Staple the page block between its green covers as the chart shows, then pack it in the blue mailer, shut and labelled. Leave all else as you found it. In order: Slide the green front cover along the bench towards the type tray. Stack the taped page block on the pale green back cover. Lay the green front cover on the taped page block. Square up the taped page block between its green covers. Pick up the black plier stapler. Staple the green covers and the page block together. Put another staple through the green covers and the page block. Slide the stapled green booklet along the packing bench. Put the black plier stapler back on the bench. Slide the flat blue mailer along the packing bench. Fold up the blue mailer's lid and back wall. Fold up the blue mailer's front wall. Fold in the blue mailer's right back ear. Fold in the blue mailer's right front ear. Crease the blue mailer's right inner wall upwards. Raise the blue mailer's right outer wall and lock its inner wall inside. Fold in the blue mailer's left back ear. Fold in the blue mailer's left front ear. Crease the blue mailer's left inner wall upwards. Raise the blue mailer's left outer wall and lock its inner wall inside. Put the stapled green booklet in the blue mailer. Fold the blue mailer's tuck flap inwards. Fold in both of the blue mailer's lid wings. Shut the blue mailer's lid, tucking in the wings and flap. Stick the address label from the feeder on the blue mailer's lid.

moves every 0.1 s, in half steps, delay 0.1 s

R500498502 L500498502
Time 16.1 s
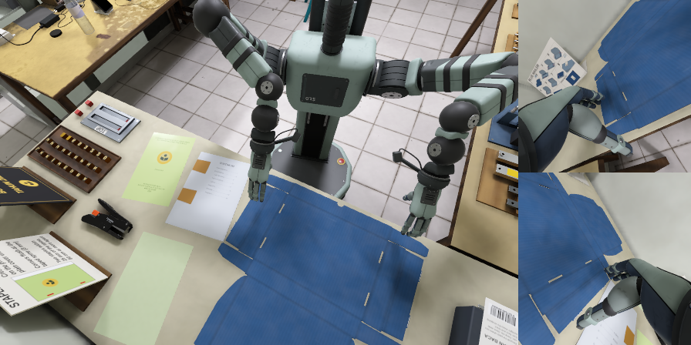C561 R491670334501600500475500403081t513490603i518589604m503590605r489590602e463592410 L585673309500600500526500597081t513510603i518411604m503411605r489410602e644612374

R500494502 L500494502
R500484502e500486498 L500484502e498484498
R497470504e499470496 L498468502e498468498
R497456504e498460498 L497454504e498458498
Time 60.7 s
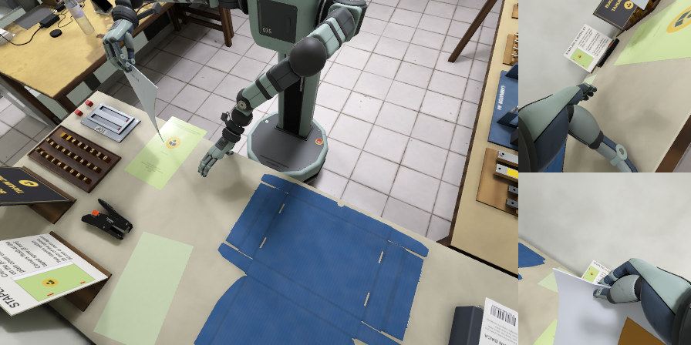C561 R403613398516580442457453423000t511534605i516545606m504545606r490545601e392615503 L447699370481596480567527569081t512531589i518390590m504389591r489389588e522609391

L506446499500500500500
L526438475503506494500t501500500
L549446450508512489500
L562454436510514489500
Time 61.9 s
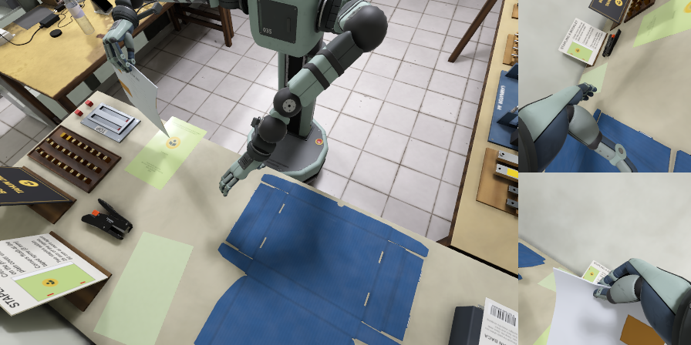C561 R404613397516580442457453423000t511534605i516545606m504545606r490545601e392615503 L477670338500600498586500551081t513531589i518390590m504389591r489389588e550591387

L559458440510514487500
L538472463507510491500
L514490488
L504498501
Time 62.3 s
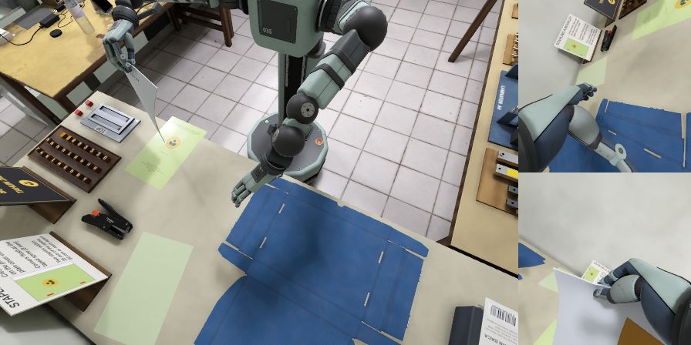C561 R404613397516580442457453423000t511534605i516545606m504545606r490545601e392615503 L487664328508600504590491543081t513531589i518390590m504389591r489389588e550591387

hold
hold
hold
hold
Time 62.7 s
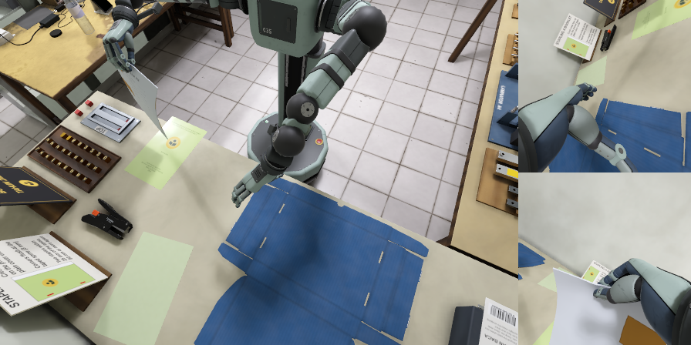C561 R404613397516580442457453423000t511534605i516545606m504545606r490545601e392615503 L487663328508600504590491543081t513531589i518390590m504389591r489389588e550591387

hold
hold
hold
hold
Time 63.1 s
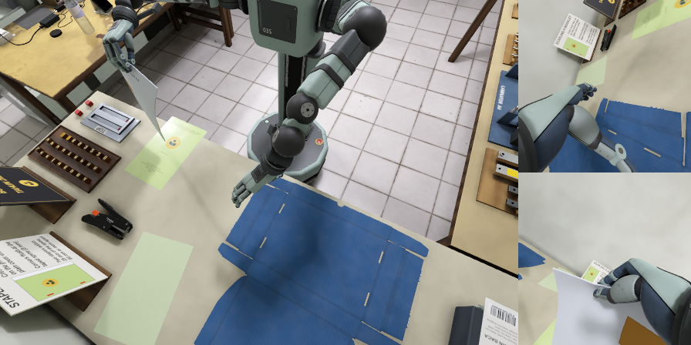C561 R403613397516580442457453423000t511534605i516545606m504545606r490545601e392615503 L487664328508600504590491543081t513531589i518390590m504389591r489389588e550591387

hold
hold
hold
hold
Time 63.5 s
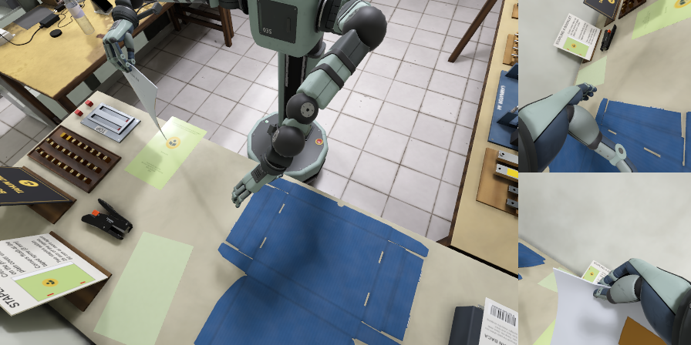C561 R403613397516580442457453423000t511534605i516545606m504545606r490545601e392615503 L487664328508600504590491543081t513531589i518390590m504389591r489389588e550591387

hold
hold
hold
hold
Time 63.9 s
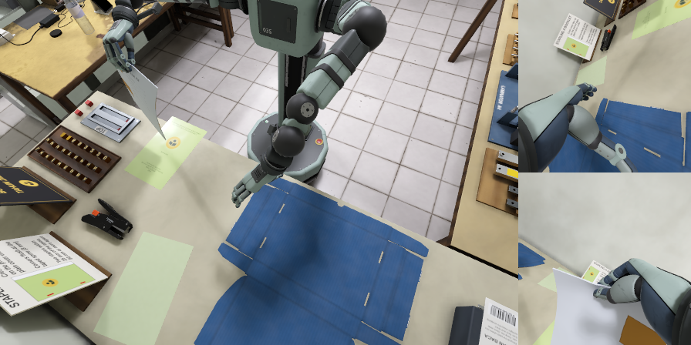C561 R403613397516580442457453423000t511534605i516545606m504545606r490545601e392615503 L487664328508600504590491543081t513531589i518390590m504389591r489389588e550591387

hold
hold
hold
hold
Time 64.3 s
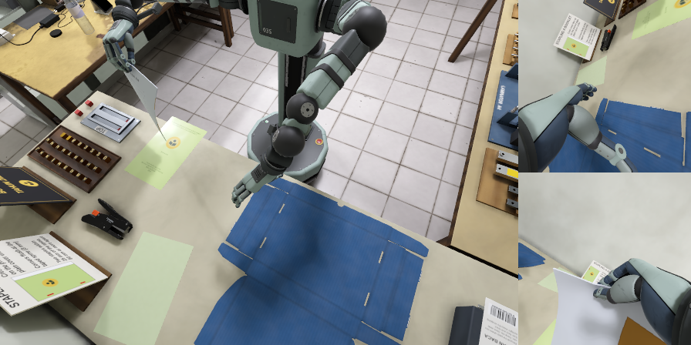C561 R403613397516580442457453423000t511534605i516545606m504545606r490545601e392615503 L487664328508600504590491543081t513531589i518390590m504389591r489389588e550591387

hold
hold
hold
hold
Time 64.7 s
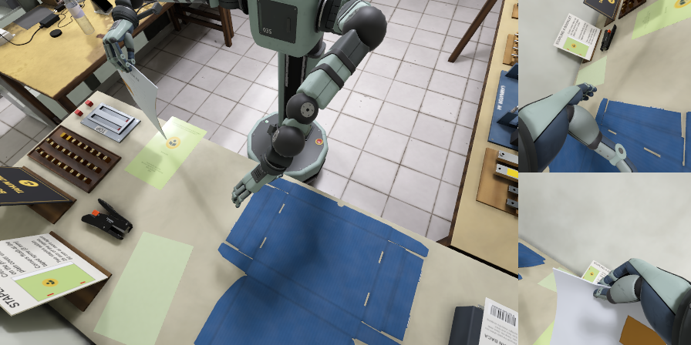C561 R403613397516580442457453423000t511534605i516545606m504545606r490545601e392615503 L487664328508600504590491543081t513531589i518390590m504389591r489389588e550591387

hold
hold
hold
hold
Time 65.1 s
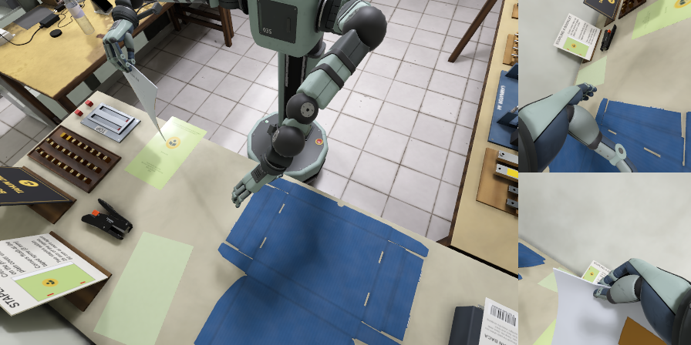C561 R403613397516580442457453423000t511534605i516545606m504545606r490545601e392615503 L487664328508600504590491543081t513531589i518390590m504389591r489389588e550591387

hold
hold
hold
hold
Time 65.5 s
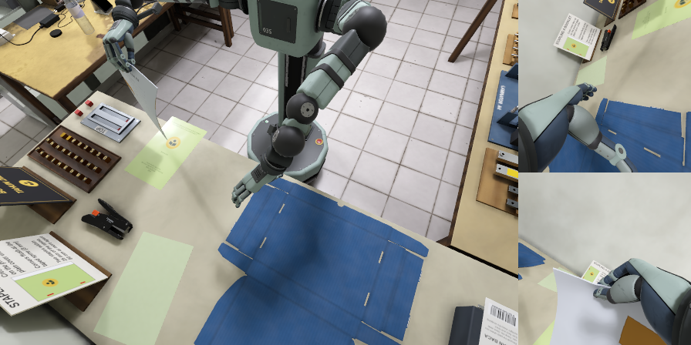C561 R403613397516580442457453423000t511534605i516545606m504545606r490545601e392615503 L487664328508600504590491543081t513531589i518390590m504389591r489389588e550591387

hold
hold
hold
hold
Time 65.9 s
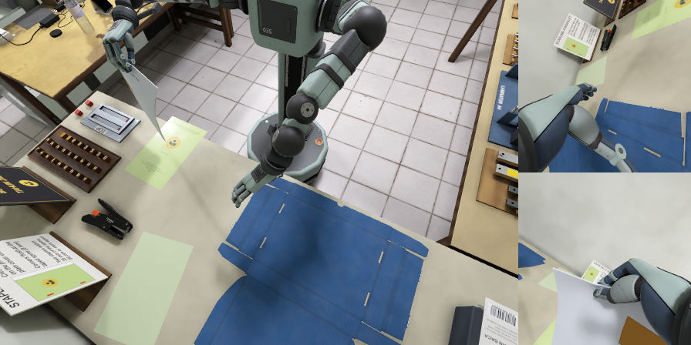C561 R403613397516580442457453423000t511534605i516545606m504545606r490545601e392615503 L487664328508600504590491543081t513531589i518390590m504389591r489389588e550591387

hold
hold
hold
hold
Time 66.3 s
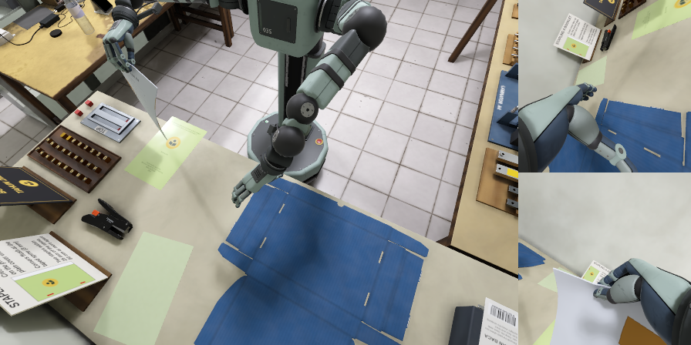C561 R403613397516580442457453423000t511534605i516545606m504545606r490545601e392615503 L487664328508600504590491543081t513531589i518390590m504389591r489389588e550591387

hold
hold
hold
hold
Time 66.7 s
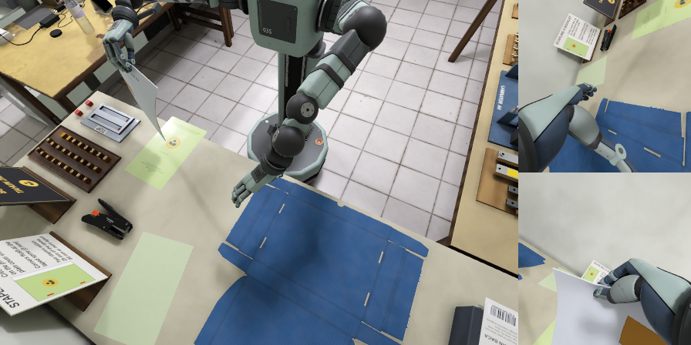C561 R403613397516580442457453423000t511534605i516545606m504545606r490545601e392615503 L487664328508600504590491543081t513531589i518390590m504389591r489389588e550591387

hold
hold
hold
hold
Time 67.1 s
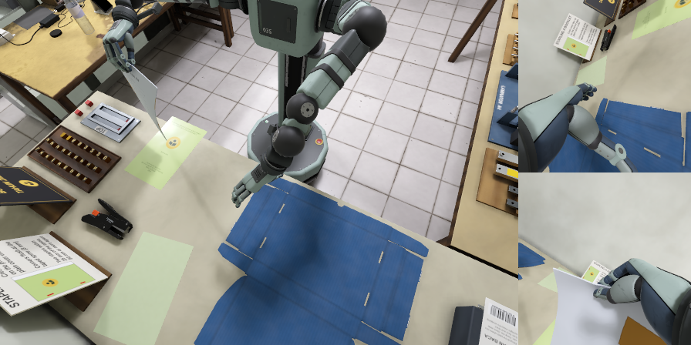C561 R403613397516580442457453423000t511534605i516545606m504545606r490545601e392615503 L487664328508600504590491543081t513531589i518390590m504389591r489389588e550591387

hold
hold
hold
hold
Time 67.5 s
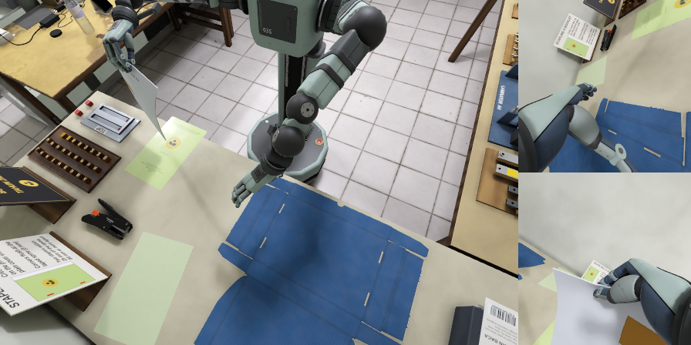C561 R403613397516580442457453423000t511534605i516545606m504545606r490545601e392615503 L487664328508600504590491543081t513531589i518390590m504389591r489389588e550591387

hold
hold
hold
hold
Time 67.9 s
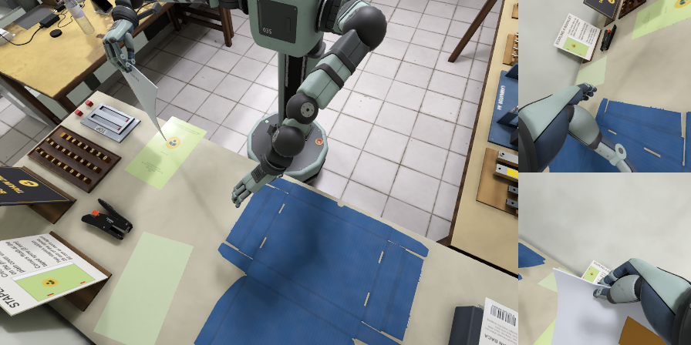C561 R403613397516580442457453423000t511534605i516545606m504545606r490545601e392615503 L487664328508600504590491543081t513531589i518390590m504389591r489389588e550591387

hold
L456510508492492511500
L411520512485484520500
L393524515482482524500
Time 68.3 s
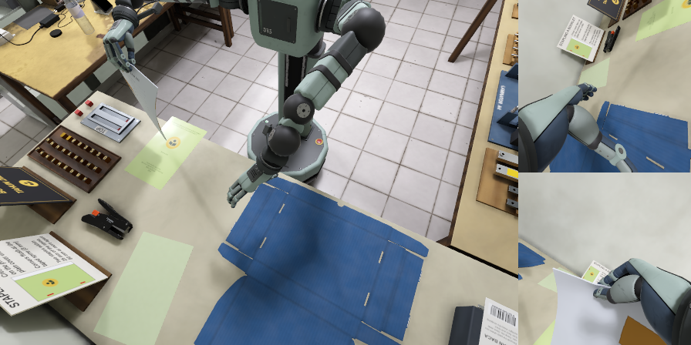C561 R404613397516580442457453423000t511534605i516545606m504545606r490545601e392615503 L480665328503600501588497547081t513531589i518390590m504389591r489389588e549591387

L391522517482482524500
L393524517482482524500
L397522516481482524500
L395522515480482525500
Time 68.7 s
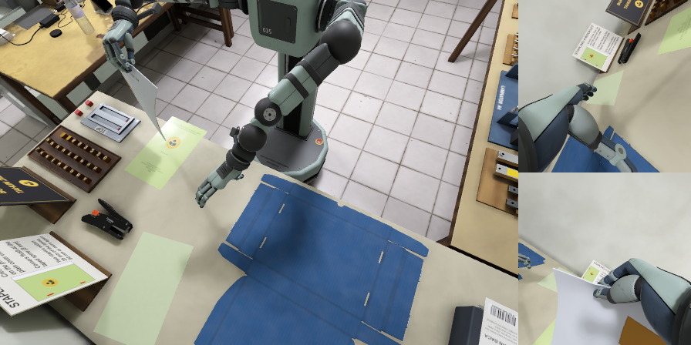C561 R403613397516580442457453423000t511534605i516545606m504545606r490545601e392615503 L456670331487598487580518558081t513531589i518390590m504389591r489389588e539597387

L395522515482482526500e426564512
L395526515482480524500
L405524513483482522500
L440514512488490514500
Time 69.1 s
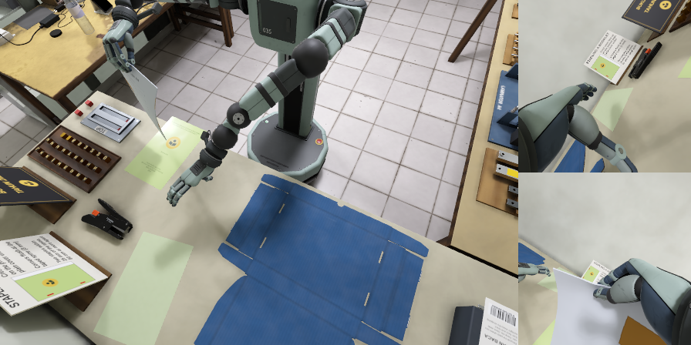C561 R403613397516580442457453423000t511534605i516545606m504545606r490545601e392615503 L432676333473592472566539564081t513531589i518390590m504389591r489389588e523609390

L481502505
hold
hold
hold
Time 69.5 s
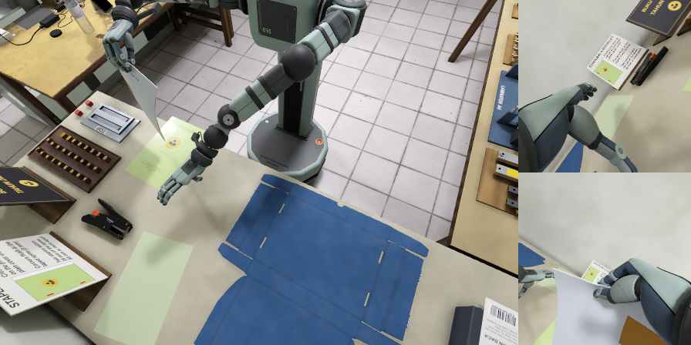C561 R404613397516580442457453423000t511534605i516545606m504545606r490545601e392615503 L427677334470590468563544564081t513531589i518390590m504389591r489389588e516615393

hold
hold
B503500500
B509500500
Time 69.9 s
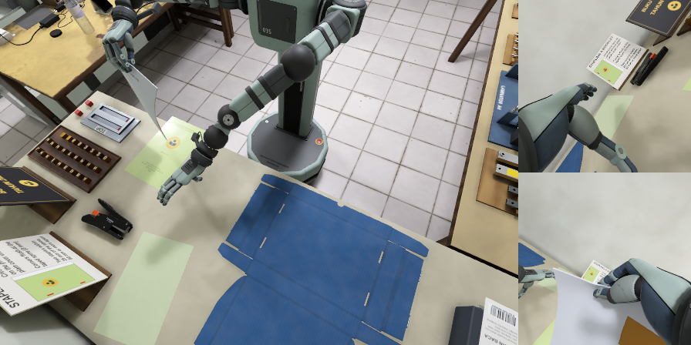C561 R403613397516580442457453423000t511534605i516545606m504545606r490545601e392615503 L427677334470590468563544564081t513531589i518390590m504389591r489389588e516615393

B519500500
B528500500
B536500500
B542500500
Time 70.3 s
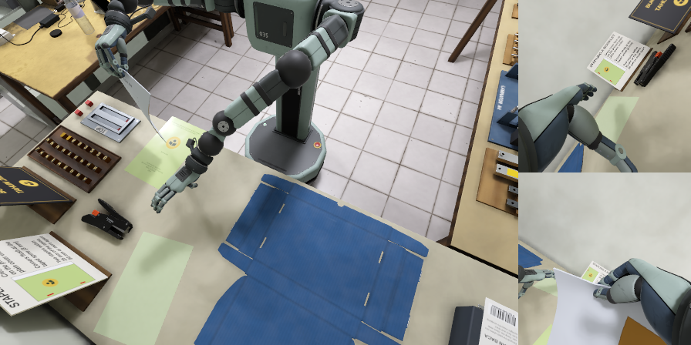C561 R399613390516580442457453423000t511534605i515545606m504545606r490545601e388615496 L423677326470590468563544564081t513531589i518390590m504389591r489389588e512615387

B547500500
B549500500
B549500500
B548500500
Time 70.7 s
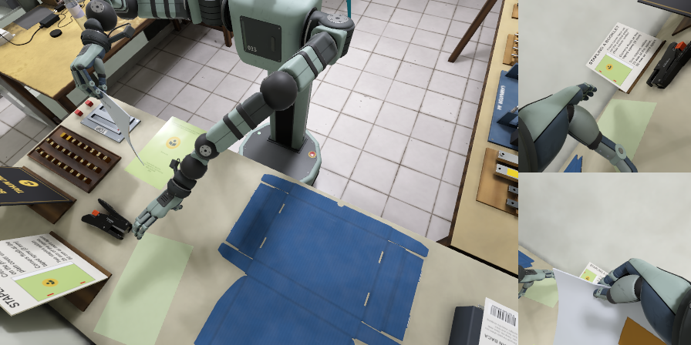C561 R389613372516580442457453423000t511534605i516545606m504545606r490545601e379615480 L412677308470590468563544564081t513531589i518390590m504389591r489389588e503615370

B544500500
B540500500
B533500500
B525500500
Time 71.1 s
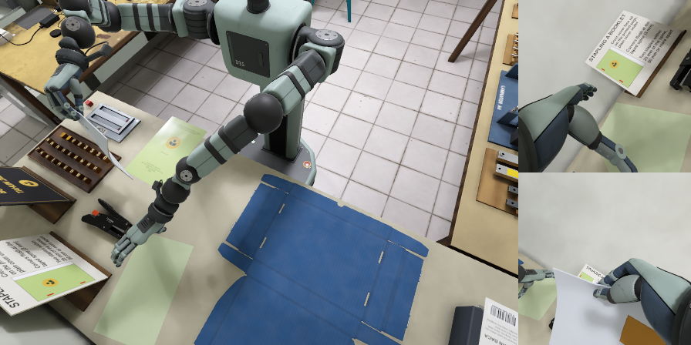C561 R379613354516580442457453423000t511534605i516545606m504545606r490545601e368615460 L402677290470590468563544564081t513531589i518390590m504389591r489389588e492614350

B516500500
hold
hold
hold
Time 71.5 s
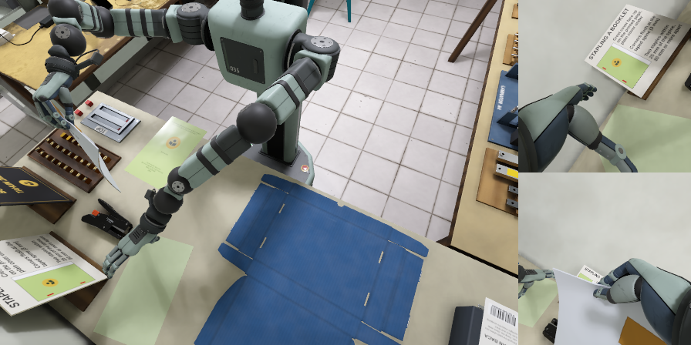C561 R377613351516580442457453423000t511534605i516545606m504545606r490545601e366615457 L401677287470590468563544564081t513531589i518390590m504389591r489389588e490614346

hold
hold
hold
hold
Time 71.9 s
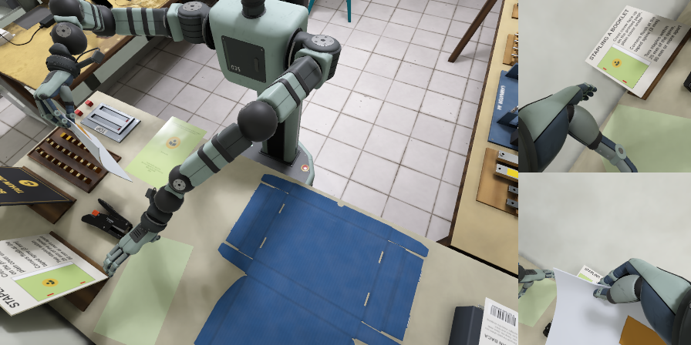C561 R377613351516580442457453423000t511534605i516545606m504545606r490545601e366615457 L401677287470590468563544564081t513531589i518390590m504389591r489389588e490615346

hold
hold
hold
hold
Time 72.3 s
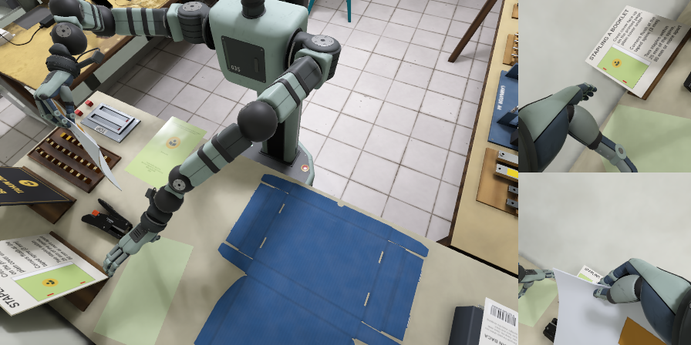C561 R377613351516580442457453423000t511534605i516545606m504545606r490545601e366615456 L401677288470590468563544564081t513531589i518390590m504389591r489389588e490615346

hold
hold
hold
hold
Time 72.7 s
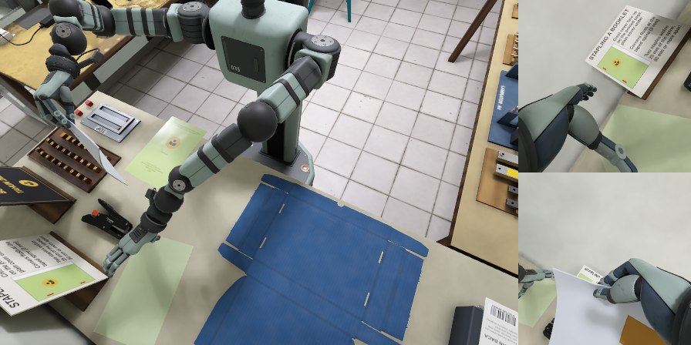C561 R377613351516580442457453423000t511534605i516545606m504545606r490545601e366615456 L401677287470590468563544564081t513531589i518390590m504389591r489389588e490615346

hold
hold
hold
hold
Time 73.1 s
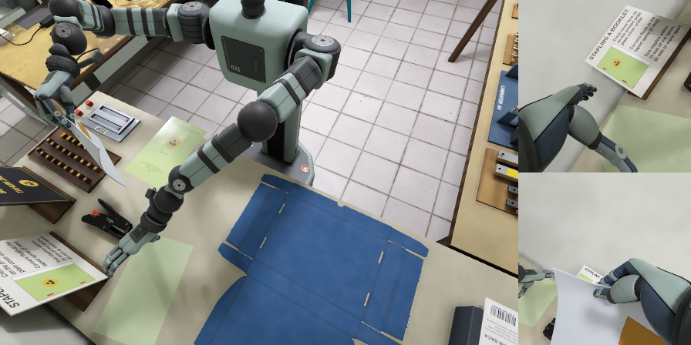C561 R377613351516580442457453423000t511534605i516545606m504545606r490545601e366615456 L401677287470590468563544564081t513531589i518390590m504389591r489389588e490615346

L499524496497500504500
L495548491493500507500
L491560491493500509500
L493558489493500509500
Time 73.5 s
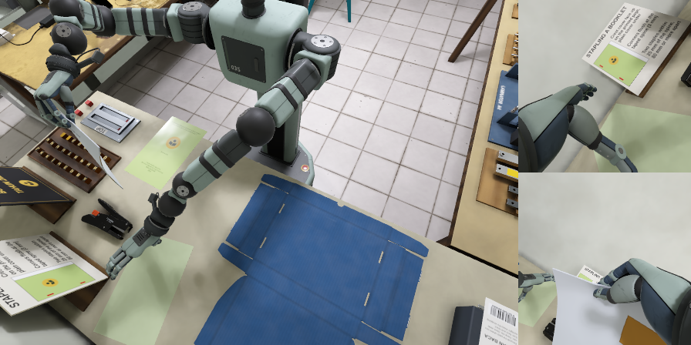C561 R377613351516580442457453423000t511534605i516545606m504545606r490545601e366615456 L399683286467588465561548563081t513531589i518390590m504389591r489389588e489620347

L499552496
L502544500
L504524503
hold
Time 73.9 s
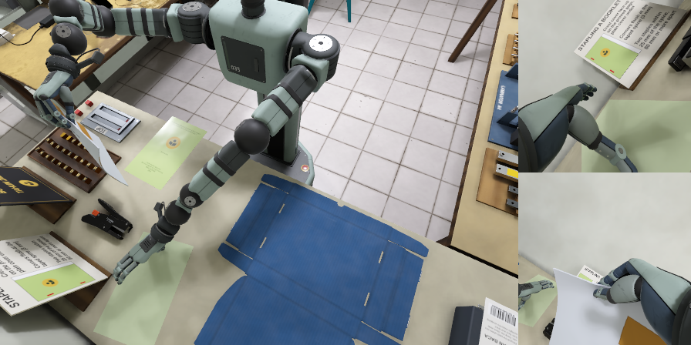C561 R377613351516580442457453423000t511534605i516545606m504545606r490545601e366615456 L398694285464586464560551562081t513531589i518390590m504389591r489389588e486633350

hold
Lt500501500
hold
hold
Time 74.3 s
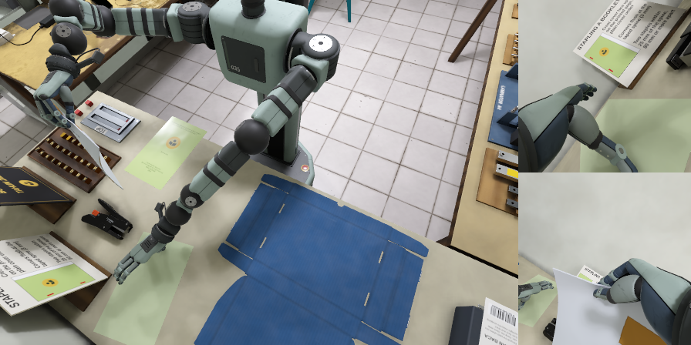C561 R377613351516580442457453423000t511534605i516545606m504545606r490545601e366615456 L398694285464586464560551562081t513531589i518390590m504389591r489389588e485635351

hold
hold
L504504503
hold
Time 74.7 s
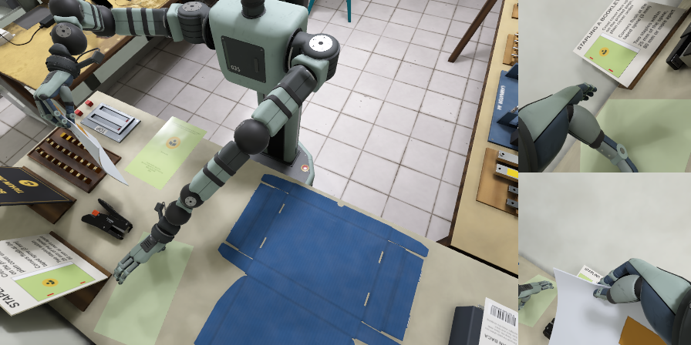C561 R377613351516580442457453423000t511534605i516545606m504545606r490545601e366615456 L398694285464586464560551562081t513531589i518390590m504389591r489389588e485634351

L506506503t501500500
hold
hold
Lt501500499
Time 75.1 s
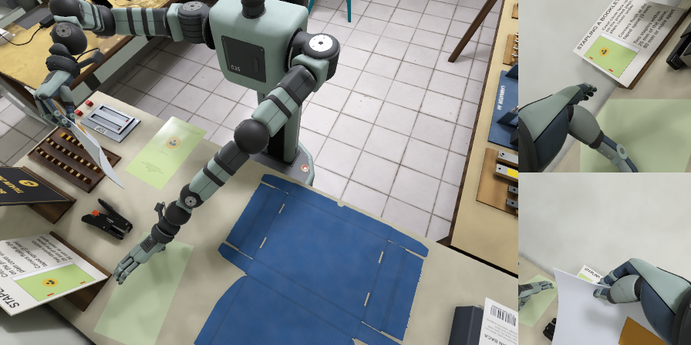C561 R377613351516580442457453423000t511534605i516545606m504545606r490545601e366615456 L398694285464586464560551562081t513531589i518390590m504389591r489389588e485635351

L509506511
L520506531498500502500
L529506549
L535506555
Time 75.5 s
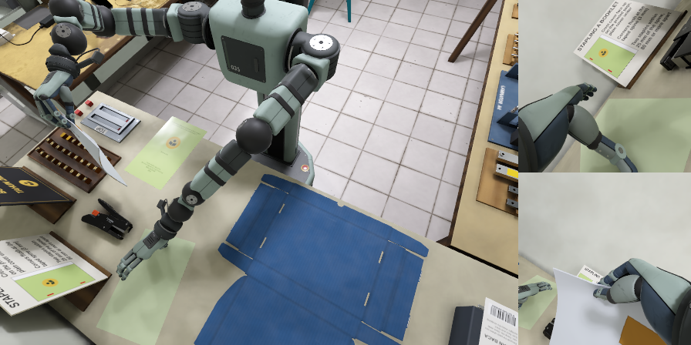C561 R377613351516580442457453423000t511534605i516545606m504545606r490545601e366615456 L400695288464586463560551562081t513531589i518390590m504389591r489389588e487631349

L535508555t500501500
L533508555
L533508555t500502500
L535508555t501502499
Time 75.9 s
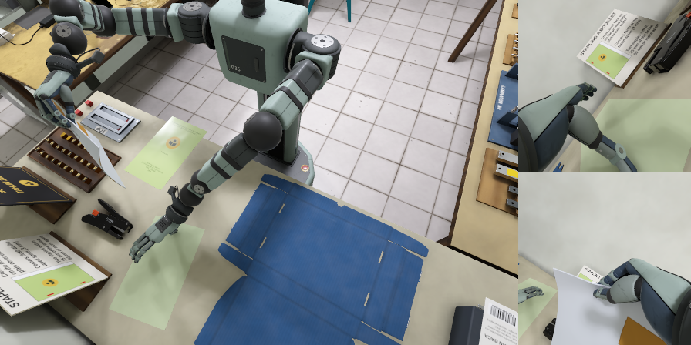C561 R377613351516580442457453423000t511534605i516545606m504545606r490545601e366615456 L407694301464586463560551562081t511530589i518390590m504389591r489389588e494620344

L535510555t502502499
L535510555
L535510555
L534510557t501502498
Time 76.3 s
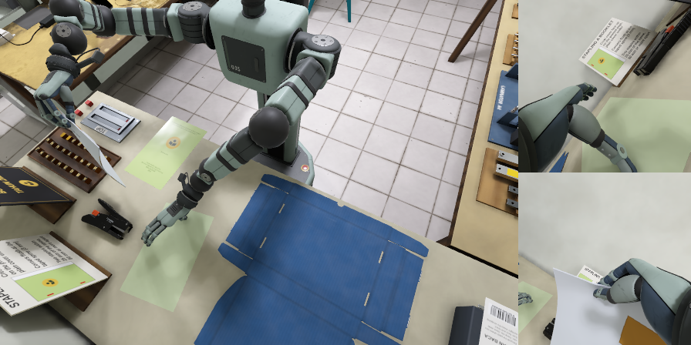C561 R377613351516580442457453423000t511534605i516545606m504545606r490545601e366615456 L414694312465586464560551562081t511530590i518390590m504389591r489389588e497615342

L534508557
L533508555t502503497
L528506546t504503497
L518506527t504502498
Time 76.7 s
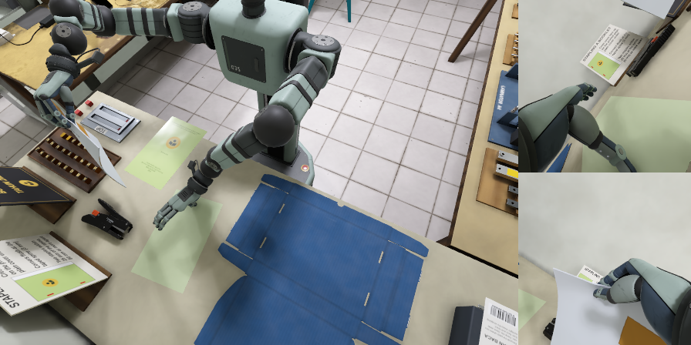C561 R377613351516580442457453423000t511534605i516545606m504545606r490545601e366615456 L420694322465586464560551562081t511531588i518390590m504389591r489389588e499613341

hold
hold
hold
hold
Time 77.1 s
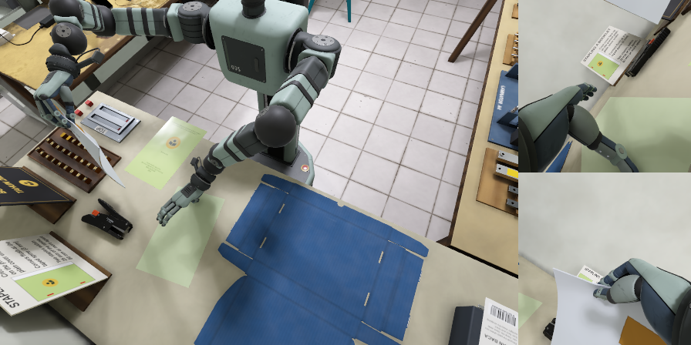C561 R377613351516580442457453423000t511534605i516545606m504545606r490545601e366615456 L421695324465586464560551562081t514531588i518390590m504389591r489389588e500613341

Lt501502500
hold
Lt500501499
Lt498501499
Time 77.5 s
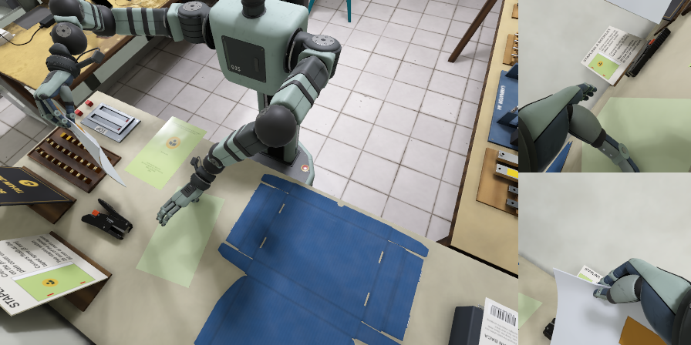C561 R377613351516580442457453423000t511534605i516545606m504545606r490545601e366615456 L421694324465586464560551562081t514532589i518390590m504389591r489389588e500613341

hold
L504506501
L504506501t499500498
B496500500
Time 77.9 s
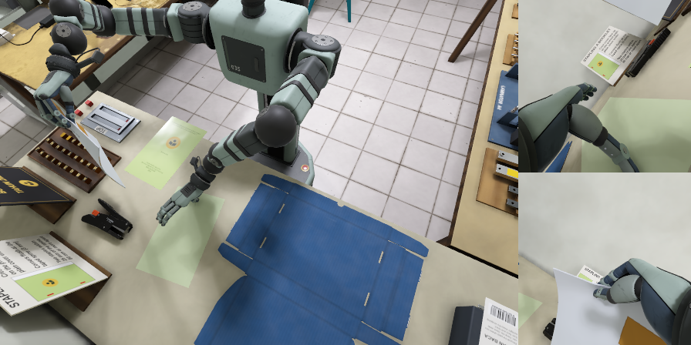C561 R377613351516580442457453423000t511534605i516545606m504545606r490545601e366615456 L421694324465586464560550562081t513532589i518390590m504389591r489389588e500613341

Lt497500498 B486500500
Lt497500498 B472500500
B459500500
Lt501501499 B448500500
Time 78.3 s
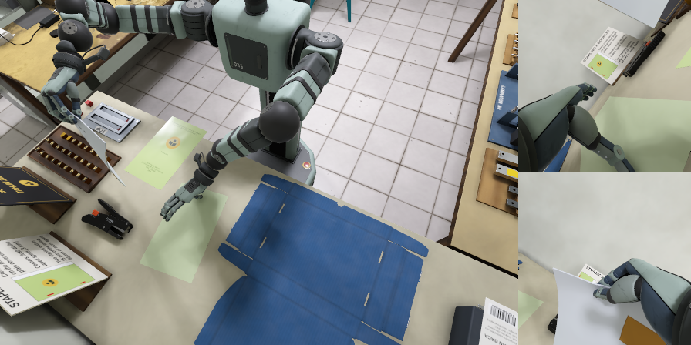C561 R381613357516580442457453423000t511534605i516545606m504545606r490545601e369615462 L424695330465587464560550563081t509530588i518390590m504389591r489389588e503613346

Lt503502499 B441500500
B438500500
Lt503502499 B439500500
Lt503502499 B443500500
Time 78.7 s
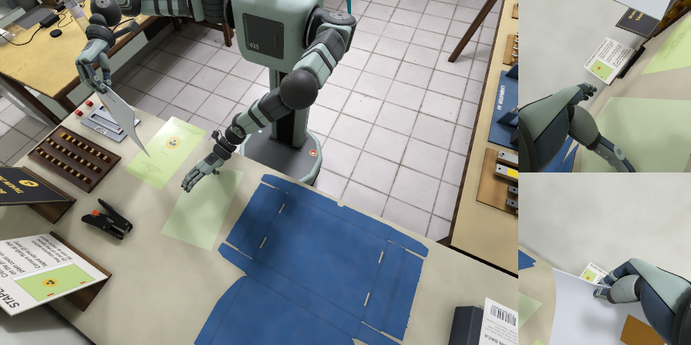C561 R394612381516580442457453423000t511534605i516545606m504545606r490545601e381615483 L437694354464586463560551562081t511531588i518390590m504389591r489389588e515613367

Lt503502500 B450500500
B460500500
B473500500
B486500500
